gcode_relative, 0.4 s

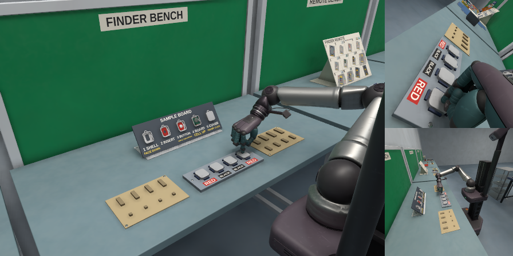R 444 -37 35, 0 21 -98, 0 98 21, 0, tips 21 44 80, 18 45 124, 6 44 74, -10 40 66, -22 38 60. Base. Camera -222 682 625, 72 -53 -46, -60 -80 -1

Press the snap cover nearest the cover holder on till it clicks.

G91 G1 X-0.6 Y44.9 Z18.4
M100 (index) -0.3 -0.6 0.0
